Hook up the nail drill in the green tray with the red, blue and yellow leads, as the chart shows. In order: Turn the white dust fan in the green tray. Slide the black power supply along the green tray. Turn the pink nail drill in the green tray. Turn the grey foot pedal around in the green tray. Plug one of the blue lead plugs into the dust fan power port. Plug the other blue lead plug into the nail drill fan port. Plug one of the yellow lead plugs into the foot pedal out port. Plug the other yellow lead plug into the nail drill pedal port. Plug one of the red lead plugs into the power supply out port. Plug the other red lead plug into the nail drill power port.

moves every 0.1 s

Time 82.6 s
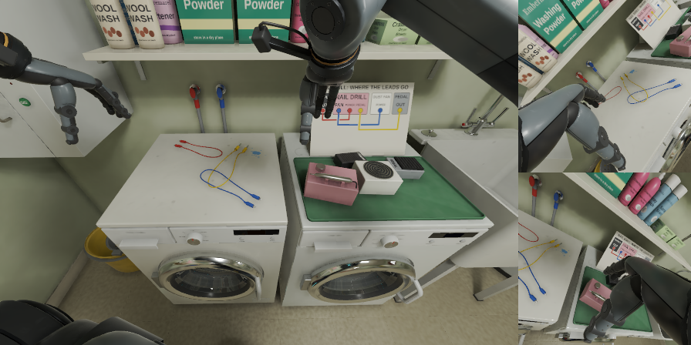C542 R526548342500600500530500595096t517487622i529606624m506607625r482607621e594529281 L414550344501600500470500405096t517513622i529394623m506393625r482393621e378563262

hold
hold
R497501499500500502500
R493503499499499506500
R488506498499498509500e504505499
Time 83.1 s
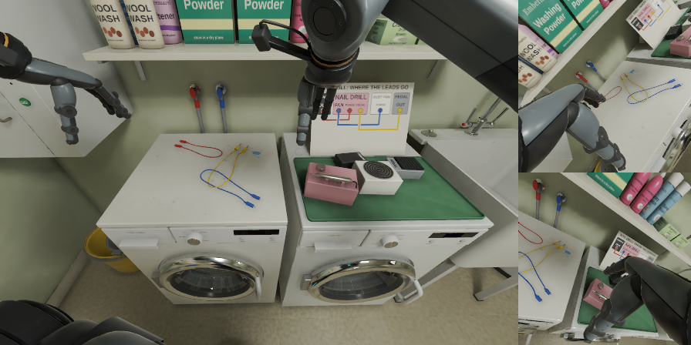C542 R523549341495600499529503596096t517487622i529606623m506607625r482607621e594530281 L414550345501600500470500405096t517513622i529394623m506393625r482393621e378563262

R484507496498498513500e505505498
R480507494497498517500e506507498
R475506491496499521500e508512498
R471504489494499526500e508513498
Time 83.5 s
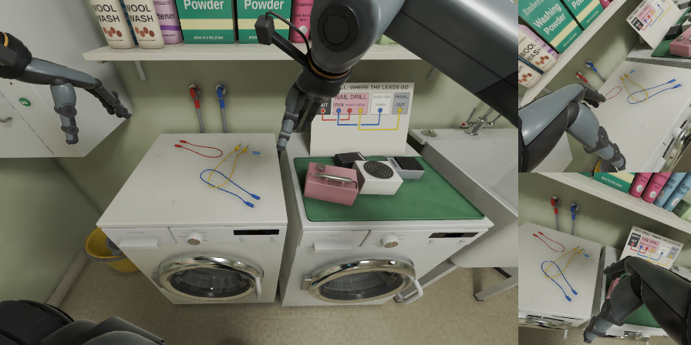C542 R513552338469595493524515596096t517487622i529606623m506607625r482607621e597533280 L414550345501600500470500405096t517513622i529394623m506393625r482393621e378562262

R468500487492500530500e510517497
R467495484490502534500e512518495
R467488482487503537500e511519495
R469480482483505540500e512522494
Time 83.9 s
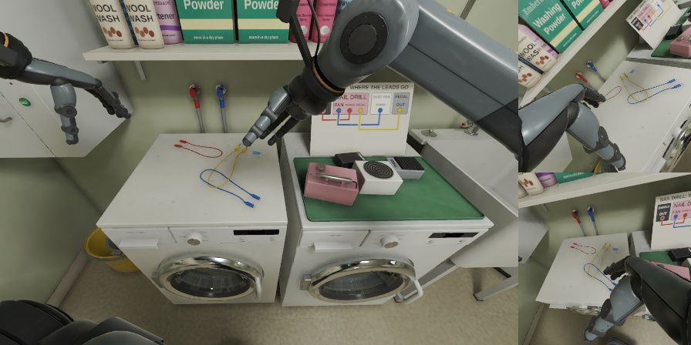C542 R497547330427565481513541590096t517487622i529606623m506607625r482607621e601540278 L414550345501600500470500405096t517513622i529394623m506393625r482393621e378563262

R474472484478507544500e513523492
R481463488474509547500e514524490
R490456493470511548500e513525490
R503451502466513550500e513525488
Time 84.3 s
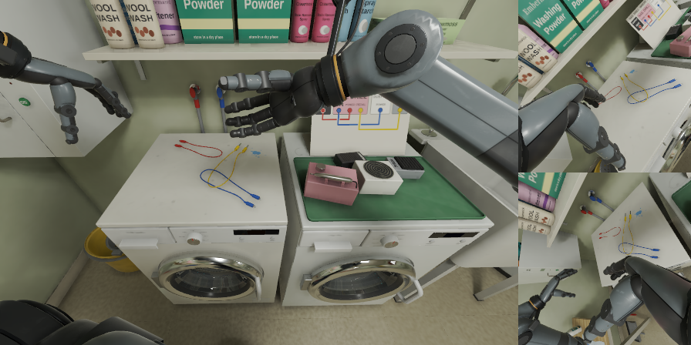C542 R489528326402496482485574566096t517487622i529606623m506607625r482607621e606550275 L414550345501600500470500405096t517513622i529394623m506393625r482393621e378563262

R516451512461514551500e514525485
R531455522456514552500e513527484
R546459530450514555500e513527482
R558466531445511557500e513528479
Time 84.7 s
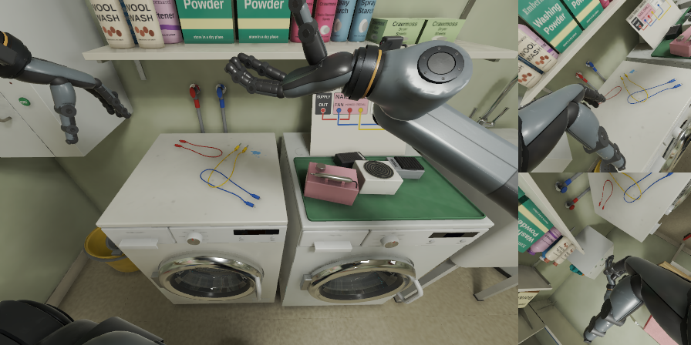C542 R505507338434431530434572520096t517487622i529606623m506607625r482607621e612559268 L414550345501600500470500405096t517513622i529394623m506393625r482393621e378562262

R564475526443506557500
R565488522443502556500
R562502520444500556500
R558515518446498556500
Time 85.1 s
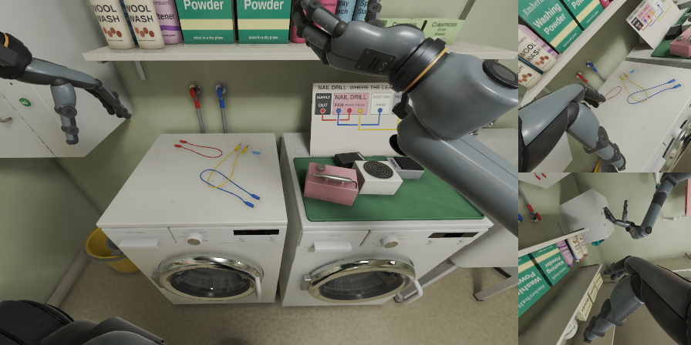C542 R533504350488452587401500487096t517487622i529606623m506607625r482607621e617568259 L414550345501600500470500405096t517513622i529394623m506393625r482393621e378563262

R552528514447498555500
R545538509448498554500
R536545502450499553500e506515476
R529549496452501551500e506514475
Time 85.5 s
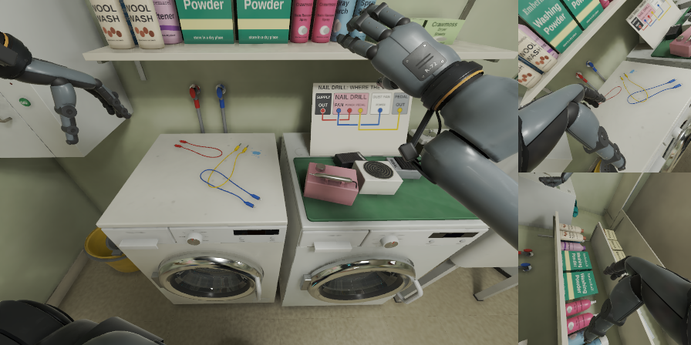C542 R551524353495524597432428514096t517487622i529606623m506607625r482607621e620575248 L414550345501600500470500405096t517513622i529394623m506393625r482393621e378563262

R525553491453504547500e506510475
R525556487456507538500
R529555484461510522500e510494471
R532552480467511508500e511486470
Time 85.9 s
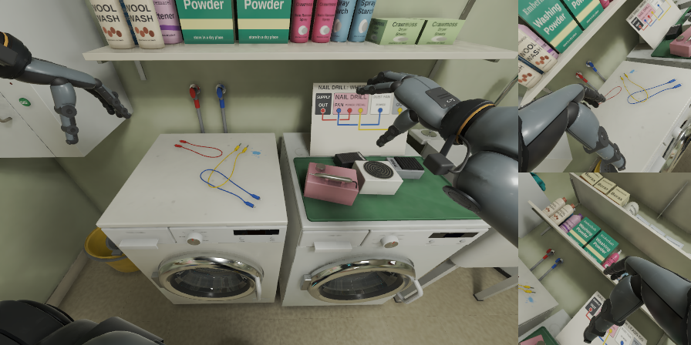C542 R563549347483572568472431566096t517487622i529606623m506607625r482607621e624577237 L414550345501600500470500405096t517513622i529394623m506393625r482393621e378563262

R530548476470510500500e511481472
R526544472472508497500e509480475
R521540470474505496500e507480477
R517535469476504496500e505481481
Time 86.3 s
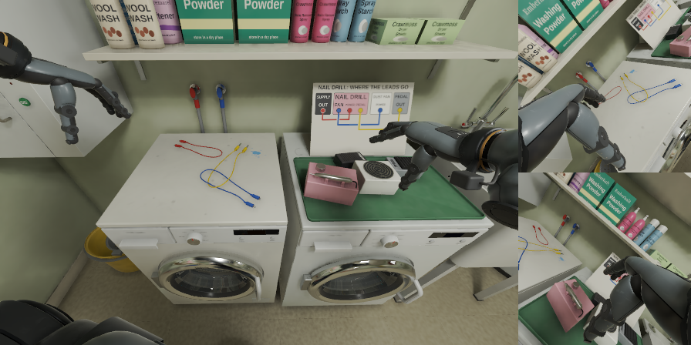C542 R574569334492593536478463590096t517487622i529606623m506607625r482607621e628569225 L414550345501600500470500405096t517513622i529394623m506393625r482393621e378562262

R513529469478504496500
R510525470481503497500
R508520473483502497500
R506516477486501497500
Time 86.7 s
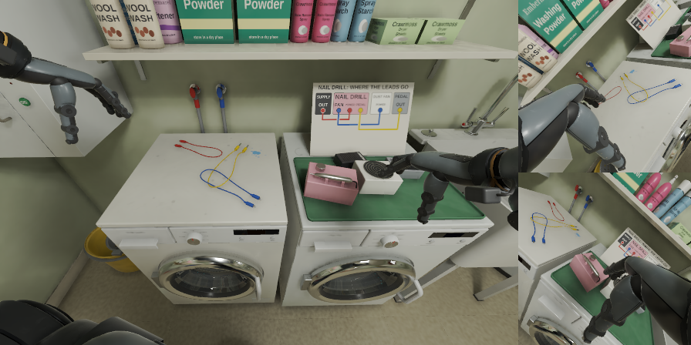C542 R578579320498599510481490598096t517487622i529606623m506607625r482607621e629563219 L414550345501600500470500405096t517513622i529394623m506393625r482393621e378562263

R504511482489500498500
R503508486492500499500
R502504492495500499500
R501502496
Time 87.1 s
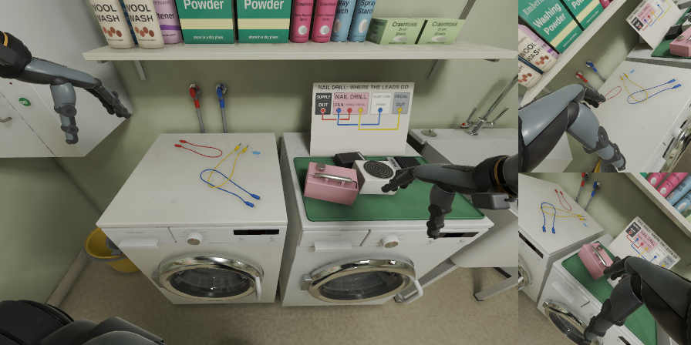C542 R579582315500600500481500598096t517487622i529606623m506607625r482607621e629560216 L414550345501600500470500405096t517513622i529394623m506393625r482393621e378562263

hold
hold
R501514503 L510510501500503500500
R502531505 L521522504500505500500
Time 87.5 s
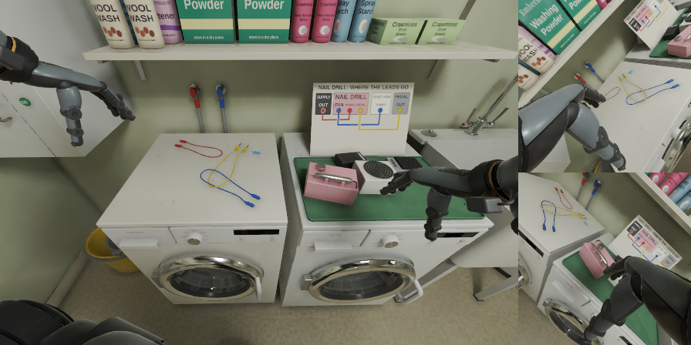C542 R580586316500600500481500598096t517487622i529606623m506607625r482607621e629561216 L417552345501600500467500405096t517513622i529394623m506393625r482393621e379563263

R503547506 L531533507500507500500
R503556505 L538539508500509500500
R500560500 L542543509500510500500
R499558496 L542544510500509500500e500494502
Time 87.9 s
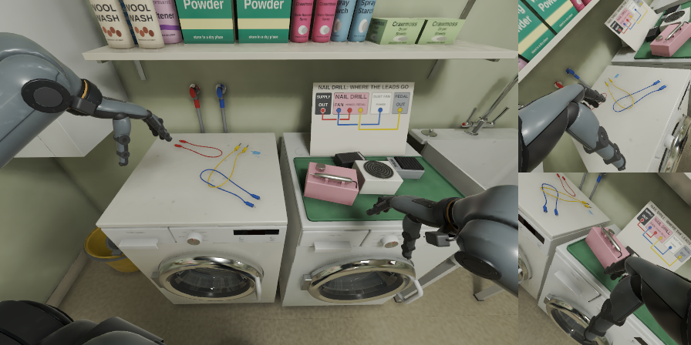C542 R580609316500600500480500598096t517487622i529606623m506607625r482607621e628569214 L433569349500600500456500410096t517513622i529394623m506393625r482393621e379565262

R498548495 L543543511500508500500
R498536495 L543543512501507499500
R498520497 L544543510501507499500
L545542506501507500500
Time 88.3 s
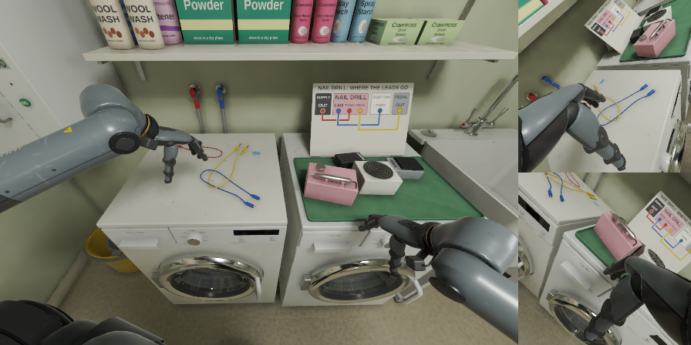C542 R579623315500600500481500598096t517487622i529606623m506607625r482607621e625577210 L452588354500600499446499416096t517513622i529394623m506393625r482393621e379558267

L546541501501507500500
L545539497501506499500e514450524
L536532495501505499500e518444521
L524523495501504499500e526435515
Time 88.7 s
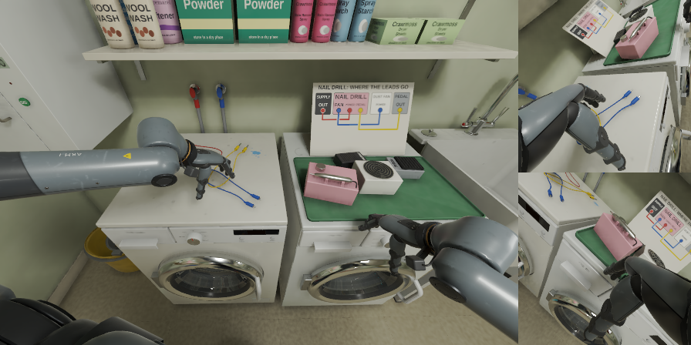C542 R579622315500600500481500598096t517487622i529606623m506607625r482607621e625576210 L469603352499600500439499421096t517513622i529394623m506393625r482393621e384538277

L519518495501503499500e535434514
R500500499 L519519494500503499500e537450517
L527526490500505499500e535473524
L535532486501508499500e531492530
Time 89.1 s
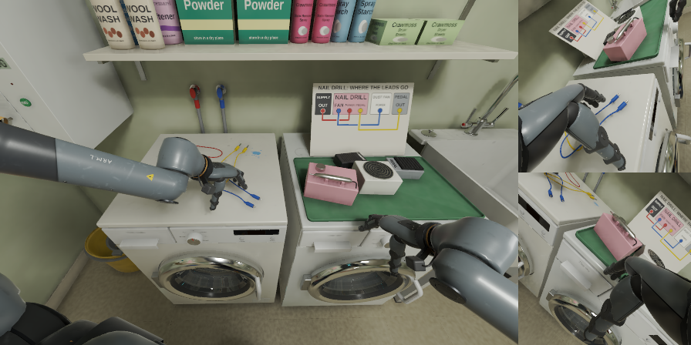C542 R579622315500600500481500598096t517487622i529606623m506607625r482607621e625576211 L479613349499600500434500425096t517513622i529394623m506393625r482393621e400516285

L534533483500508499500e523507530
L528526484500507499500
L517514491
L507505497
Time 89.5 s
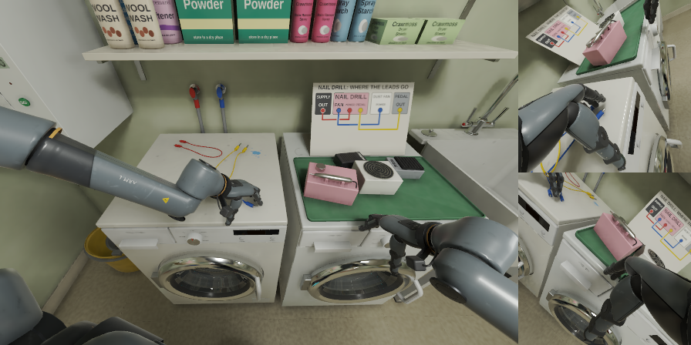C542 R579622315500600500481500598096t517487622i529606623m506607625r482607621e625576210 L489622344499600500428500431096t517513622i529394623m506393625r482393621e407519295

L501500500500500499500
hold
hold
hold
R500498500 L500498500
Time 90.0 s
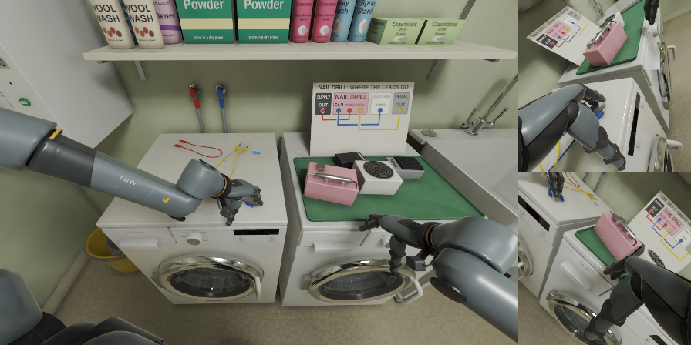C542 R579622315500600500481500598096t517487622i529606623m506607625r482607621e626576210 L489622344500600500428500431096t517513622i529394623m506393625r482393621e407520295

R500493500e500493501 L500493500e499494500
R500487500e500486501 L500487500e499488500
R500482500e500481501 L500482500e500482500
R500478499e500479501 L500478500e500478499
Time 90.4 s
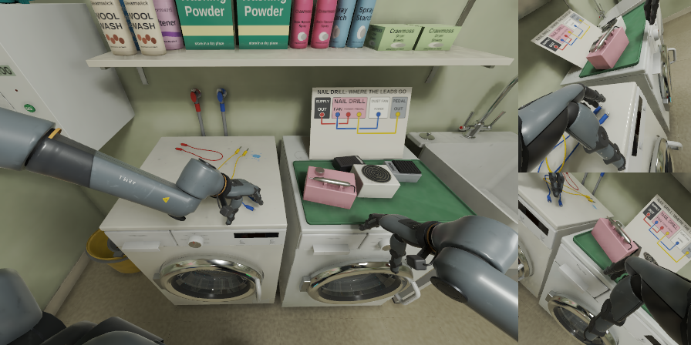C542 R579621315500600500481500598096t517487622i529606623m506607625r482607621e626577211 L489621344500600500428500431096t517513622i529394623m506393625r482393621e407521295

R500474499e501477501 L500474499e500475498
R500477500e500478501 L500476499e500477499
R500478500e500479501 L500477500e500478500
R500478500e500479501 L500479501e501478500
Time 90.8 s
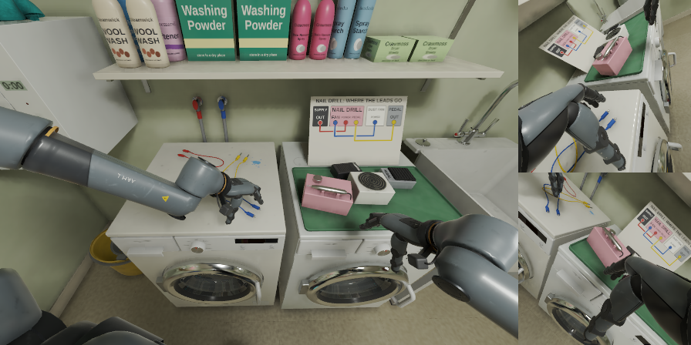C542 R579620315500600500481500598096t517487622i529606623m506607625r482607621e626577211 L489620344500600500428500431096t517513622i529394623m506393625r482393621e407520294

R500480500e500480500 L500480500e501480500
R500480500e500480501 L500480500e500480500
R500481500e500480501 L500480500e500480500
R499481500e500481500 L500481500e500481501
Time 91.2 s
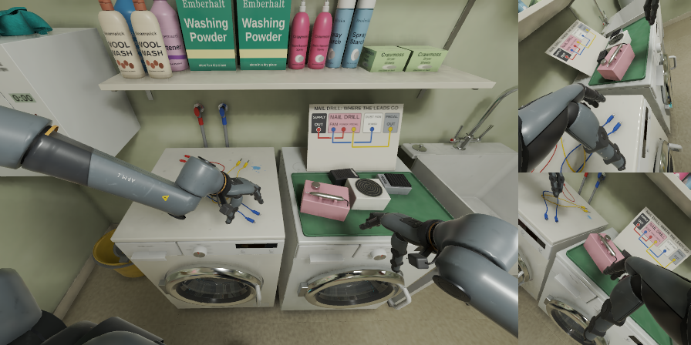C542 R579620315500600500481500598096t517487622i529606623m506607625r482607621e626576211 L489620344500600500428500431096t517513622i529394623m506393625r482393621e407519294

R500480500e500481500 L500481500e500480501
R500480500e500480500 L500480500e500479500
R500480499e500480500 L500479500e500480500
R500480499e500480500 L500480500e499480500
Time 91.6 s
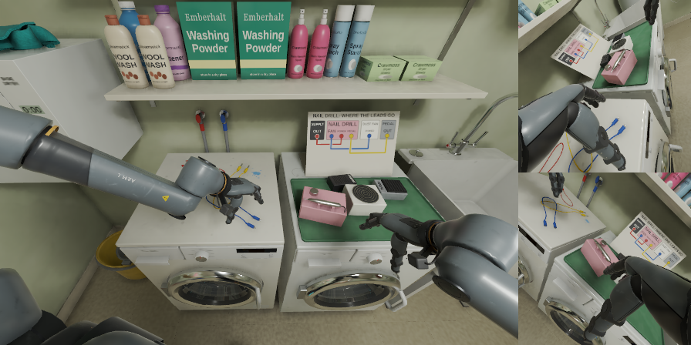C542 R579620315500600500481500598096t517487622i529606623m506607625r482607621e626576211 L489620344500600500428500431096t517513622i529394623m506393625r482393621e407520294

R500480500e500480501 L500480500e500480500
R500480500e500480501 L500481500e500480500
R500481500e500481501 L500481500e500481500
R500482500e500482500 L500482500e500481500
